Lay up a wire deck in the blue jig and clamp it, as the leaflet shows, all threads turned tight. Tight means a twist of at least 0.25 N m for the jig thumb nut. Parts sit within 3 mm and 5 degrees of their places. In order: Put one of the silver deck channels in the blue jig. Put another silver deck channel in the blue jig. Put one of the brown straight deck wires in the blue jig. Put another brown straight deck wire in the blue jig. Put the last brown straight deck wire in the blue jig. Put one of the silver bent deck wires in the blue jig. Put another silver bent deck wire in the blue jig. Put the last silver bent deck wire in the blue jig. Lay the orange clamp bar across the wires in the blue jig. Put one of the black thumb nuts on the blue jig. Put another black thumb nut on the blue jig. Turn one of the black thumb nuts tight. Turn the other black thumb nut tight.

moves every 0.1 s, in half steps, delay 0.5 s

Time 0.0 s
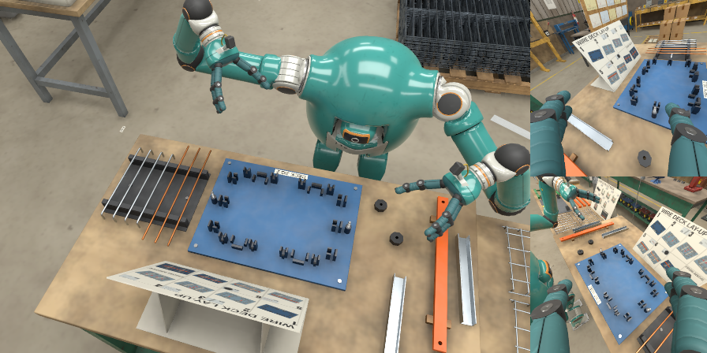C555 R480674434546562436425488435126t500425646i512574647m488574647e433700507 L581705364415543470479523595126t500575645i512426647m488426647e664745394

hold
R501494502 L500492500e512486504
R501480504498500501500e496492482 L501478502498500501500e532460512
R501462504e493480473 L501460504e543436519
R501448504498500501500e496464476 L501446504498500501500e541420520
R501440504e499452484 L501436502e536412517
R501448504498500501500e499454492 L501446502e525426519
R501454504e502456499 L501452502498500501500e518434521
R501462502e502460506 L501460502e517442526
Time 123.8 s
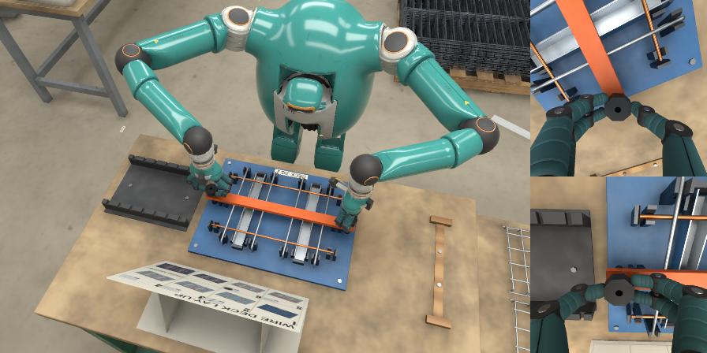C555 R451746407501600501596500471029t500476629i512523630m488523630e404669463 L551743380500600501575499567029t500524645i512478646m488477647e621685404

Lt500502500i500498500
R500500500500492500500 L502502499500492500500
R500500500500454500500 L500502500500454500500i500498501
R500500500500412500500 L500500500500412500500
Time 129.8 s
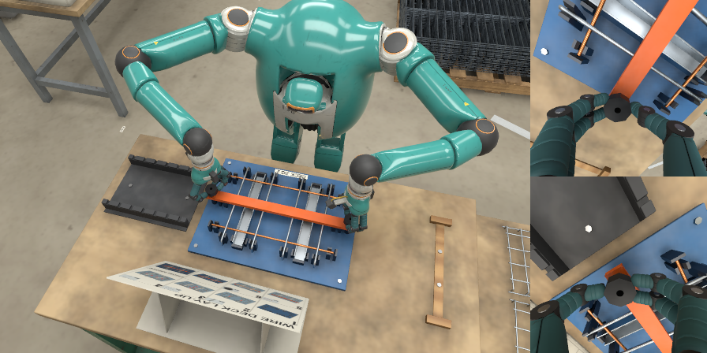C555 R451746407501600501584499554029t500476629i512523630m488523630e404670463 L550744380500600501499499600028t500523644i512479645m488478646e621686404

R502500499498566501500t500498500i500503500m500503500 L500498500500568500500t500502500i500498500m500498500
R502500499500524500500t500497500i500504500m500504500 Lt500503500i500497500m500497500
R500500500t500496500i500505500m500505500 Li500497500m500497500
R500500500500500500500m500503500
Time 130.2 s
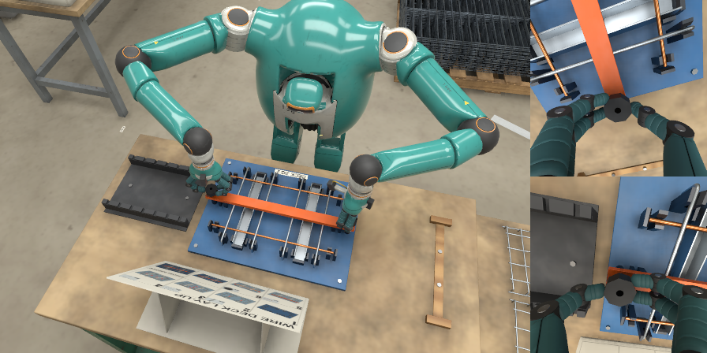C555 R451746407501600501599499484030t500476629i512522630m488523630e404670463 L551744380500600501566499575028t500523645i512479645m488478646e621685404

Rm500502500
R498500501500492500500 L500500500500492500500t500501500i500497500m500498500
R498500501500454500500 L498500501500454500500
R500500500500412500500 L498500501502412499500t500502501i500497501m500498501
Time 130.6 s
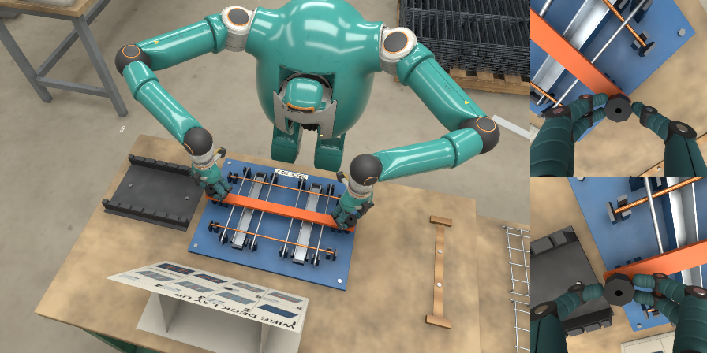C555 R451746407501600501584500446035t500473630i512525630m488526630e404670462 L550743380500600501590499543034t500527645i512477646m488475646e621685404

R499500498500392500500 L500500500502392499500i500498501
R501500498500388500500e501496498 L500500500500388500500
R502498499500388500500 L500500500500388500500
R500498500500388500500 L500500500500388500500
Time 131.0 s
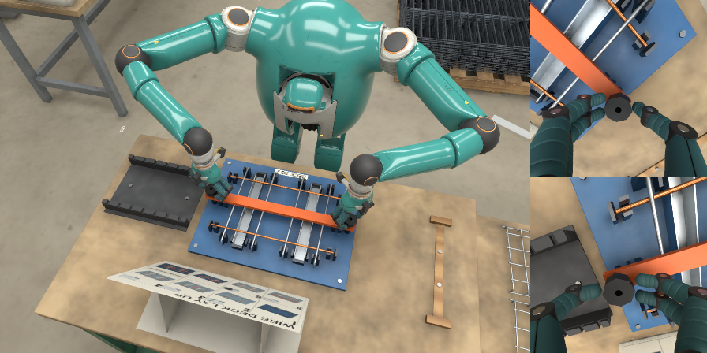C555 R451746407501600501588500452041t500470630i512528630m488528630e404670462 L551743380500600501587499549037t500528645i512474646m488473646e621685403

R500500500500388500500 L500500500502388499500e500498500
R499500498500388500500 L498500501502388499500
R500500500501386502500 L500500500499386498500
R500500500501386502500 L500500500499386498500
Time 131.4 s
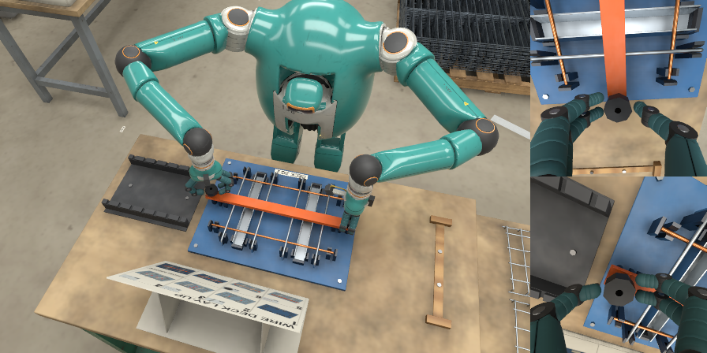C555 R451746407501600501596499529041t500470630i512528630m488528630e404670462 L550743380500600501526499596041t500530646i512472646m488471647e621686403

R502500499500388500500 L500500500500388500500
R502500499500388500500e500496500 L500500500502388499500
R500500500500388500500 L500500500502388499500
R500498500500388500500 L499500498500388500500
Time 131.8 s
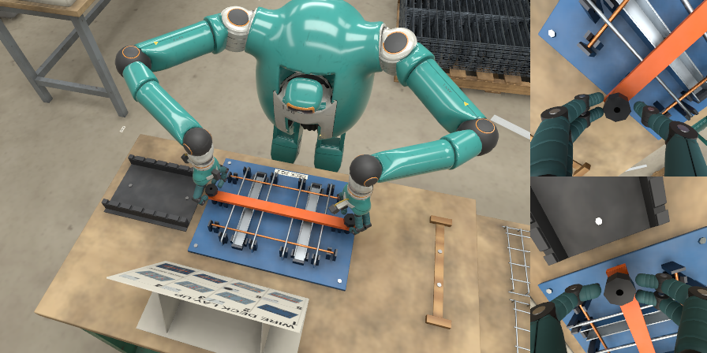C555 R451746407501600501543499590041t500470630i512528630m488528630e404670463 L550743380500600502447498584041t500530646i512472647m488471647e621686403

R501500502500388500500 L499500498500388500500
R501500502500388500500 L500500500502388499500
R500500500501388502500 L500500500501388498500
R500500500501388502500e501496498 L500500500499388498500
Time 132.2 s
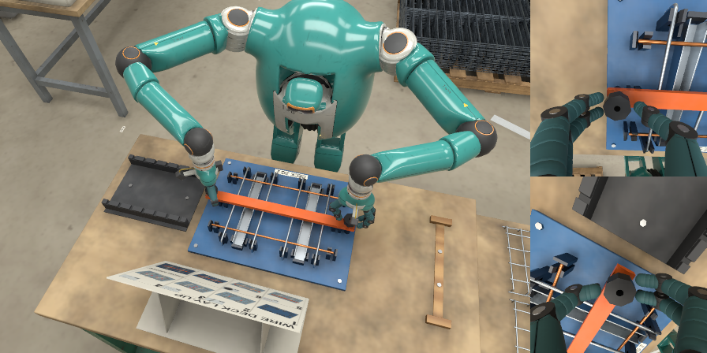C555 R452746407501600500452500588041t500470630i512528630m488528630e404671462 L550743380500600502400500506041t500530646i512472647m488471647e621688403

R500500500500388500500 L500500500500388500500
R500500500500388500500 L502500499500388500500
R501500502502388499500 L502500499502388499500
R501500502502388499500 L500500500502388499500
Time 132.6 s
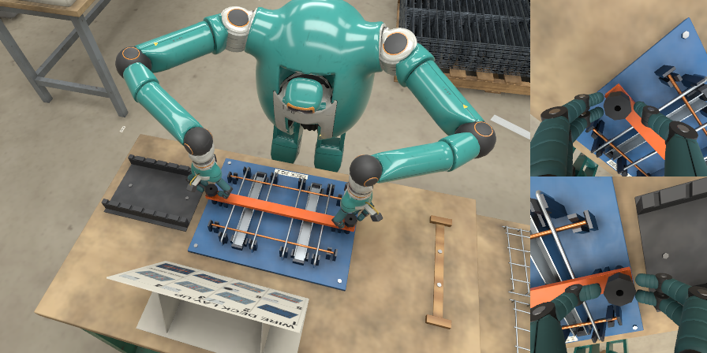C555 R452746407501600500406501534041t500470630i512528630m488528630e404671463 L550743380500600502422501438041t500530646i512472647m488471647e621689404

R498500501500386500500 L500500500502386499500
R498500501500388500500t500506500i500496500m500496500e501496502 L500500500499388498500t500495500i500504500m500505500
R500500500500388500500t500507500i500495500m500495500 L500500500499388498500t500494500i500505500
R499500498500394500500 L500500500500394500500t500494500i500505500m500506500
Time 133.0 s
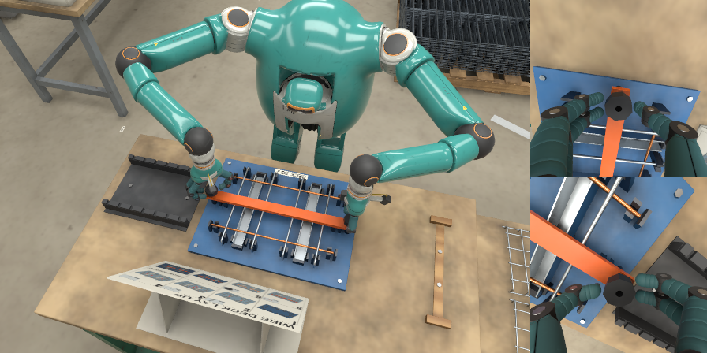C555 R452746407501600500412501453041t500470630i512528630m488528630e404671463 L550743380500600501493501400041t500530646i512472647m488471647e621690404

R498502501500434500500t500499500i500501500m500501500 L502502501502434499500t500497499i500501500m500502500
Rt500503498i500498499m500497499 L501500502t500489496i500506498m500507498
R499500498500496500500t500510495i500492497m500492497 L499500502500496500500t500488495i500507497m500507497
R500500500t500517491i500486494m500486494 Lt500488496i500507498m500507497
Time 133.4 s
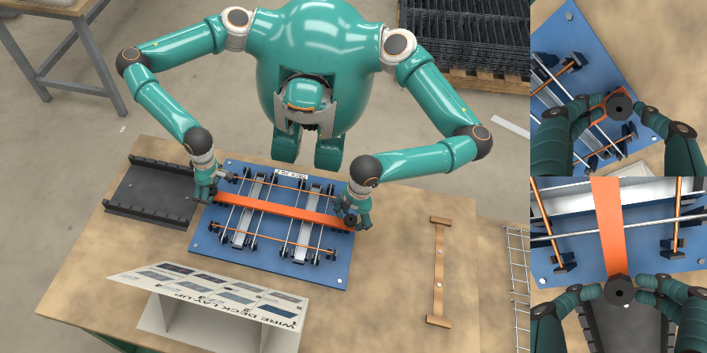C555 R451746407501600501476501403037t500472630i512527630m488527630e404672463 L550743380500600501570501428037t500528646i512473647m488473647e620692404

Rt500515492i500489495m500489495 Lt500486495i500508498m500508497
R499498498500508500500t500515493i500489496m500488496 L499498502501510502500t500482493i500511497m500511496
R499498498500548500500t500513494i500490497m500489497 L496498501501548502500t500481493
R501498498498590501500t500512495i500491497m500490497 L496498501500590500500t500480493i500513496m500513496
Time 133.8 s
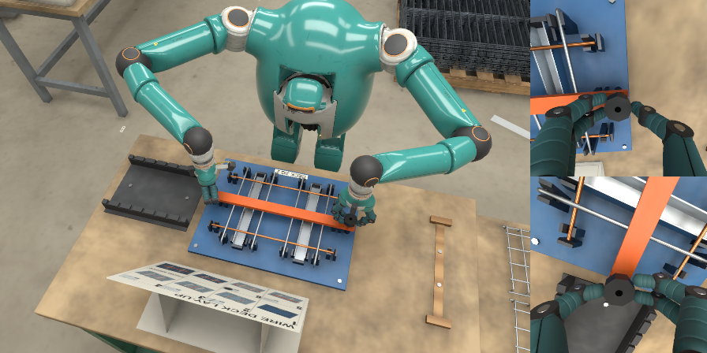C555 R451746407501600501516500401030t500476629i512523629m488523630e404672463 L551744380500600501592500461029t500524645i512477646m488478646e620693404

R501500498498610501500t500510495i500493497m500492497e501494498 L496498501500610500500
R500500500500612500500t500508496i500495498m500494498 L497498503499614502500
R500500500499612498500t500506497i500497498m500496498 L497498503499616502500
R500500500500614500500t500505498i500498499m500497499 L497498503500616500500
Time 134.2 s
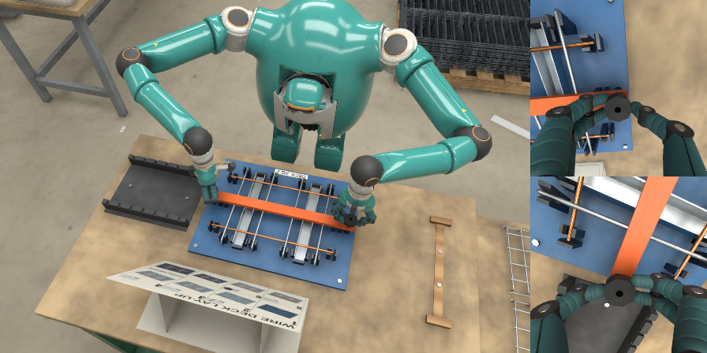C555 R451746407501600501510501401029t500476629i512522630m488522630e404672463 L551744380500600501590501456028t500524645i512478646m488479646e620693404

R500500500500614500500t500504498m500498499e501496498 L497498503500616500500t500482494i500512497m500511497
R499500498500612500500t500503499i500499500 L499498502501616502500e501484498
R500500500498612501500 L499498502499614502500
R500500500498612501500 L499498502498616501500t500483494i500510497m500510497
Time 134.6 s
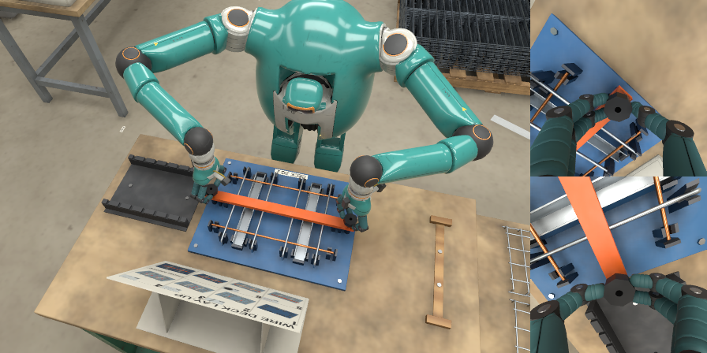C555 R452746407501600501428501430029t500476629i512522630m488522630e404672463 L551744380500600501522501402028t500523645i512478646m488479646e621691404

R500500500500612500500i500498499 L499498502500616500500t500485495m500509497
R500500500499614498500t500505498i500497499m500495499e503494497 L499498502500616500500t500486496i500509498m500508498
R500500500499614498500 L499498502499616502500t500487496i500508498m500507498
R500500500500612500500 L499498502499614502500
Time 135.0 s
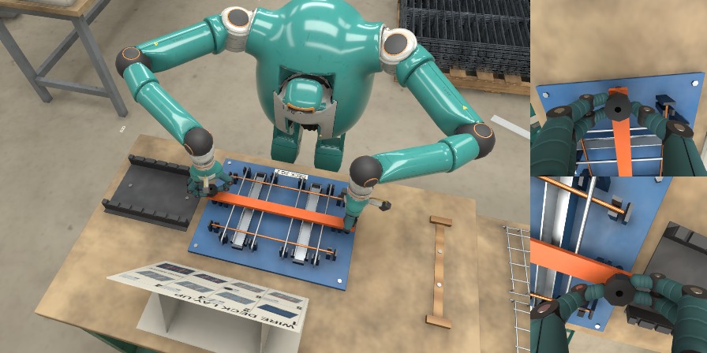C555 R452746407501600501400501496029t500476629i512522630m488523630e404671462 L550744380500600502451501413028t500523645i512478646m488479646e621689404

R500502500500612500500 L499500502501612502500t500489496i500508498m500507498
R500500500500612500500 L499500502500612500500t500490497i500507498m500506498
R500500500500612500500e502494499 L501498502500612500500t500491497
R500500500500612500500 L500498500501614502500
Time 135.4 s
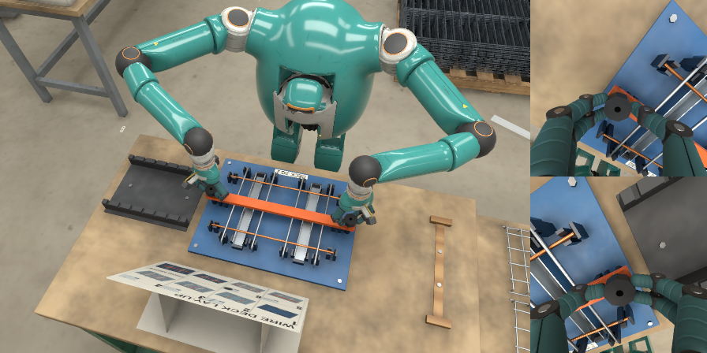C555 R452746407501600500430500572029t500476629i512522630m488523630e404671462 L550744380500600501402501479028t500523645i512477646m488478646e620688403

R500500500498614501500 L500500500501614502500
R500500500498612501500 L500500500499612502500t500493497i500507498m500506498
R500500500500612500500t500504499e499496498 L500498500499612502500t500491497i500508498m500507498
R502500499500612500500 L498498501500612500500t500490497m500508498
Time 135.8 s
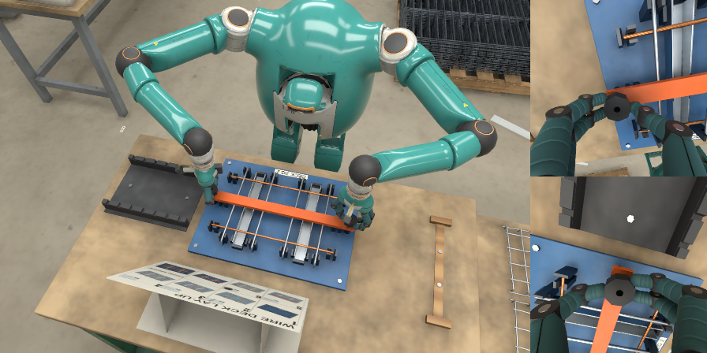C555 R451746407501600501506499600029t500476629i512522630m488523631e404671462 L550744380501600501419500558029t500523645i512477646m488478646e621687403

R502500499498612501500 L498500501500612500500t500487496i500510497m500509498
R500500500498612501500t500503499i500498499m500497499 L498498501501612502500t500490497i500508498m500507498
R500502500499614498500t500501500i500499500m500499500e502494499 L498498501501614502500t500497499i500502499m500502499
R500502500499606498500t500499500i500501500m500501500 L498500501500606500500t500501500i500499500m500499500
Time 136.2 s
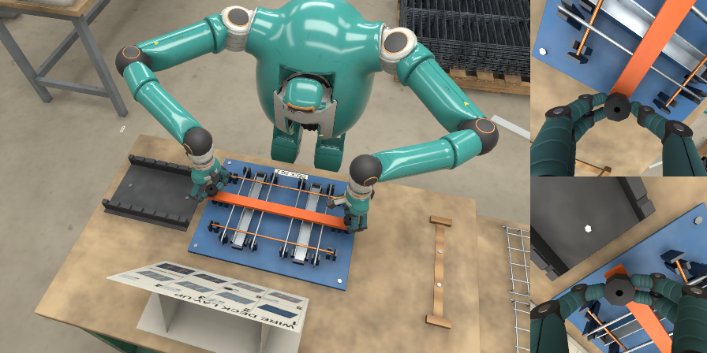C555 R451746407501600501578499562029t500476630i512522630m488523631e404671463 L551744380500600501489499599029t500523645i512477646m488478646e621686404

R500500500500566500500t500498500i500503500m500503500 L496500501500568500500t500502500i500497500m500497500
R500502500500524500500t500497500i500504500m500504500 Lt500503500i500496500m500496500
Rt500496500i500505500m500505500 L500500500500504500500t500503500m500496500
Rt500496499i500504500
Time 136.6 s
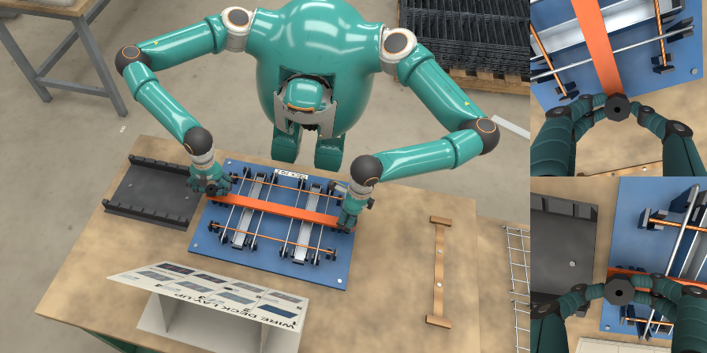C555 R451746407501600501599499484029t500476630i512522630m488523631e404670463 L551744380500600502566499576029t500523645i512477646m488478646e621685403

Ri500503500 Lt500502500
R500498500500492500500 L500500500500492500500i500499500m500499500
R499500498501454502500 L500500500500454500500m500499500
R499500498501412502500 L500500500500412500500t500501500
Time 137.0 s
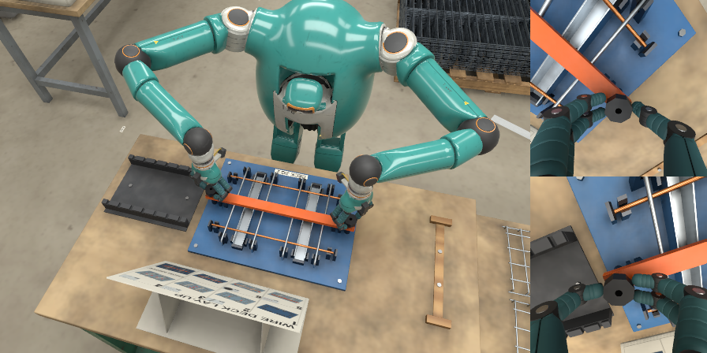C555 R451746407501600500584499446035t500473630i512525630m488526631e404669462 L550744380500600502590499543036t500527645i512474646m488475646e621685403

R500500500502392499500 L500500500500392500500
R500500500502388499500 L498500501500388500500
R500500500500388500500 L498500501502388499500
R500500500500388500500e500496500 L498500501502388499500e498498499
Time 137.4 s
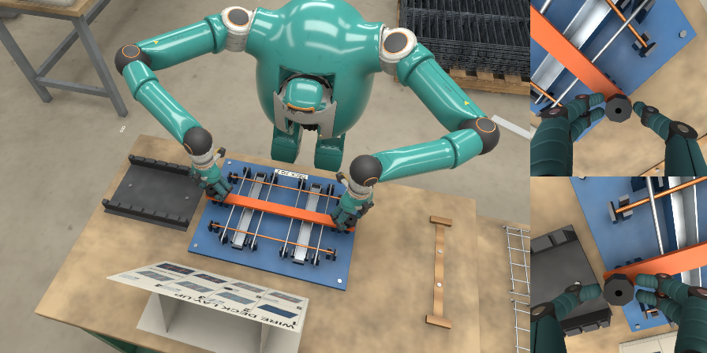C555 R451746407501600500588499452041t500470629i512528630m488529631e404669463 L550744380500600502587499549040t500529646i512472646m488473646e621685403

R500500500500388500500 L500500500500388500500
R499500498500388500500 L500498500499386498500
R500500500500388500500 L499500498502388499500
R502500499500388500500 L499500498502388499500m500499500
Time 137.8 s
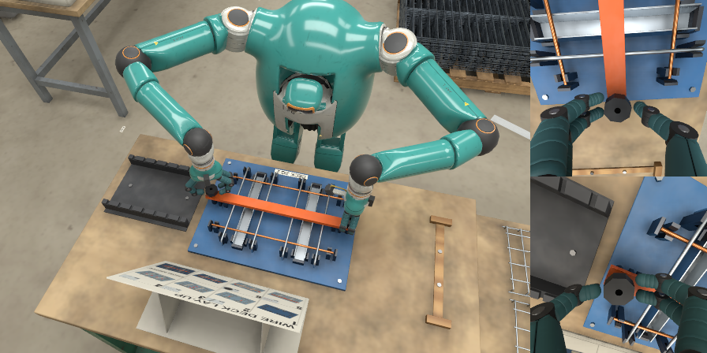C555 R451746407501600501592499539041t500470629i512528630m488529631e404671462 L550744380500600501516499599041t500530646i512472646m488472646e621686403

R502500499500388500500 L500500500500388500500
R500500500500388500500e502496499 L500500500499388498500
R500500500500388500500 L500500500502388499500
R500500500500388500500 L499500498502388499500
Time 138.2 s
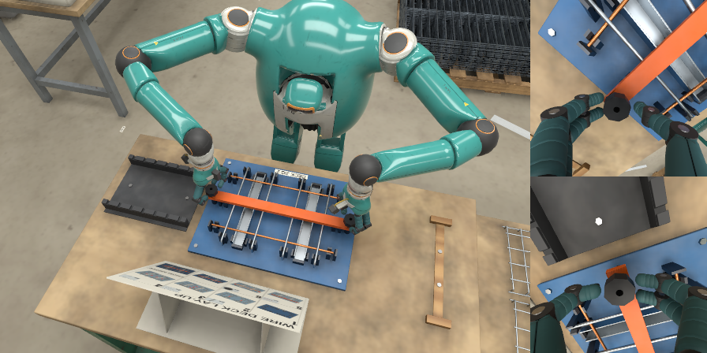C555 R451746407501600501543499590041t500470629i512528630m488529631e404671462 L550744380500600501446499584041t500530646i512472646m488472646e621686403

R501502502500386500500 L500502500502386499500
R500500500500388500500 L500500500499388498500
R500498500501388502500 L500500500499388498500
R501500502500388500500e502496499 L502500499500388500500
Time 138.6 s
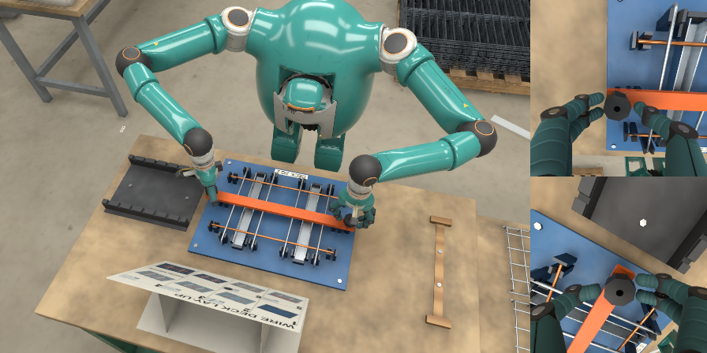C555 R452746407501600501453500588041t500470629i512528630m488529631e404671462 L550744380500600501400500507041t500530646i512472646m488471646e621687404

R501500502500388500500 L502500499500388500500
R500500500500388500500 L500500500502388499500
R500502500500388500500 L500500500502388499500
R498500501500388500500 L500500500502386499500
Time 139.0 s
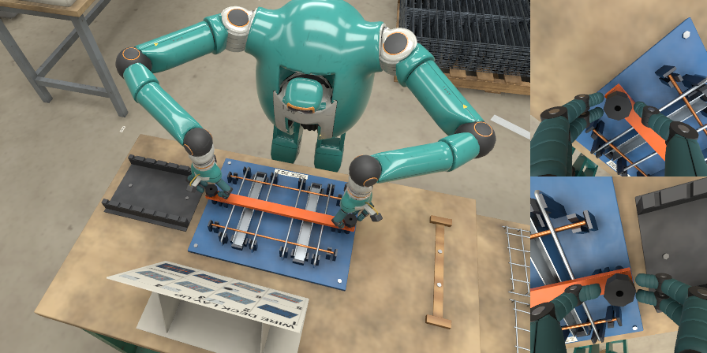C555 R452746407501600501406501534041t500470629i512528630m488529631e404672463 L550744380500600501421501438041t500530646i512472646m488471646e621689404

R498498501500388500500 L500500500500388500500
R500500500500386500500t500506500i500496500m500495499 L502500499501388498500t500496500i500503500m500503500
R500500500500388500500t500507500i500495500e501496498 L502500499501388498500t500495500i500504500m500504500
R500500500501396502500m500495500 L500500500500394500500t500495500m500504500
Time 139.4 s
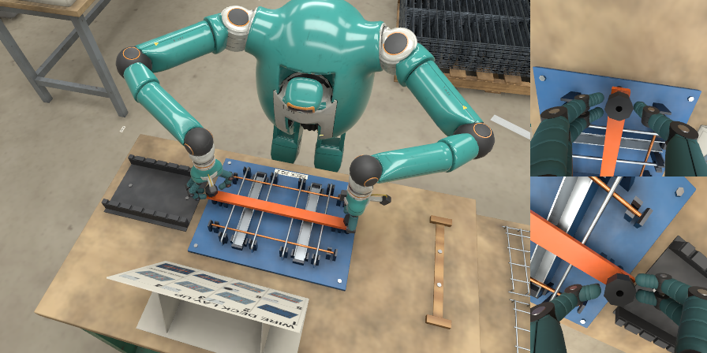C555 R452747407501600501417501444041t500470629i512528630m488529631e404672463 L550744380500600502504502400041t500530646i512472646m488471646e621690404

R500500500501434502500t500500499i500499500m500499500 L501500502500434500500t500496500i500504501m500504501
R500500500500476500500t500504497i500497498m500496498 L500500500500476500500t500497499i500501500m500501500
Rt500511495i500492496m500491496 L498500501t500488496i500507498m500507498
Rt500516492i500488494m500487494 Lt500481493i500513496m500513496
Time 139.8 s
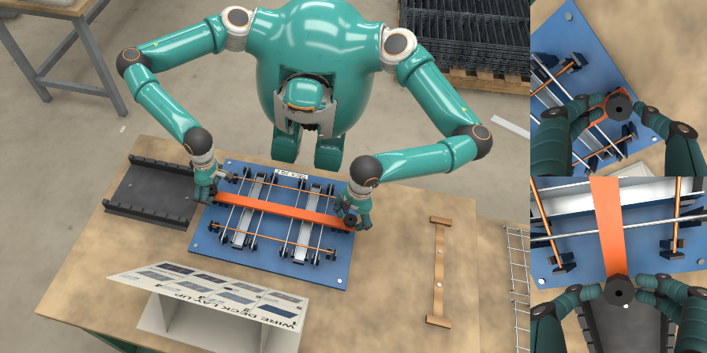C555 R452746407501600500476501403037t500472629i512527630m488527631e404672463 L551744380500600502569501428039t500528646i512473646m488472646e620692404

R499498498500508500500t500513494i500490496m500489495 L498500501500508500500t500480492i500513495m500513495
R499498498500546500500t500514494i500489496m500488496 L498498501500548500500t500479492i500514496m500513496
R499498498500588500500t500510496i500492497m500491497 L498498501500590500500t500480493m500512497
R499500498500608500500 L498498501501610502500t500481493m500511497
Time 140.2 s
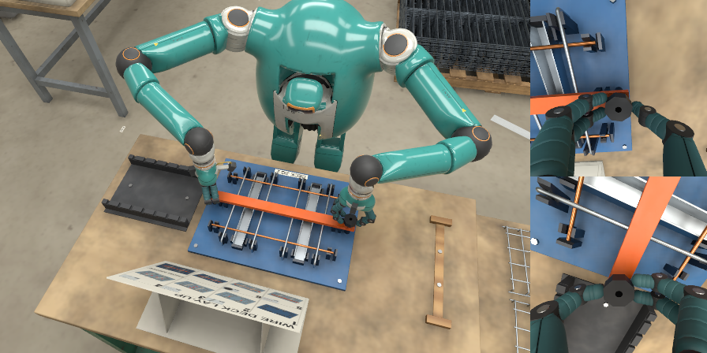C555 R452746407501600500516500401031t500475628i512523629m488524630e404672463 L551744380500600501592501461032t500525646i512476646m488476647e620693404

R500500500498612501500i500492497e500494500 L498498501501614502500i500513496
R500500500498614501500t500509496i500493497m500492497 L496498501498614501500t500482494i500512497m500510497
R500500500500614500500t500508497i500494498m500493498 L496498501498614501500t500483494i500511497
R500500500499612498500t500507498m500494498 L496498501499614502500t500484495m500509497
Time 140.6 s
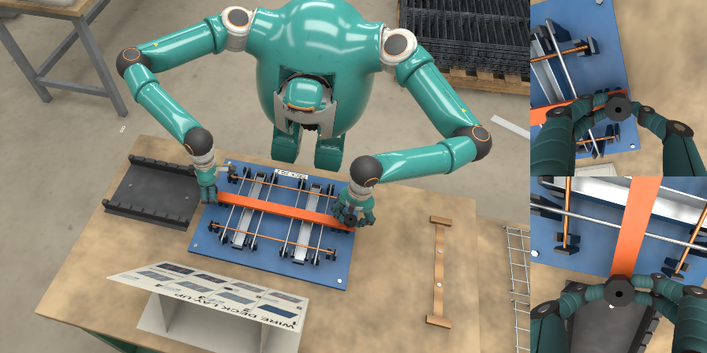C555 R452746407501600501483501402028t500477629i512522630m488523630e404672463 L551744380500600501575501433028t500523645i512478646m488479646e620692404

R500500500500612500500t500506498i500495498e500494500 L496500501501616502500t500485495i500511497m500508498
R500500500500612500500t500505498m500495498 L497500503498614501500t500486495i500510497
R500500500500614500500i500496498 L497498503498614501500t500487496m500507498
R500500500498612501500t500504498 L497500503501614502500i500509498
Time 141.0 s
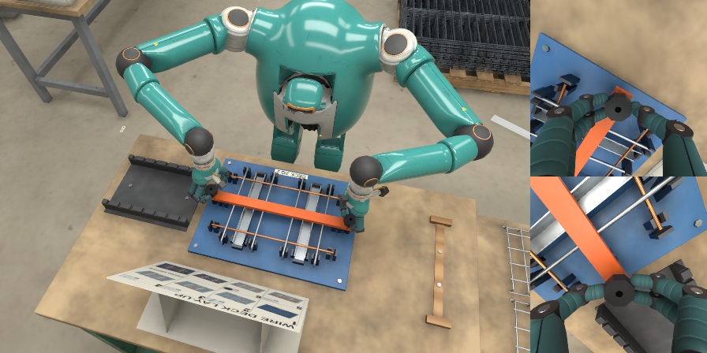C555 R452746407501600501415501447028t500477629i512522630m488523630e404672462 L551744380500600501501501400028t500523645i512478646m488479646e620691404

R500500500500612500500m500495498e502496499 L497500503501614502500t500488496
R500500500500612500500t500504499 L499500502499614502500m500507498
R502500499500612500500 L499500502498616501500
R502500499500612500500 L499500502500614500500m500507498
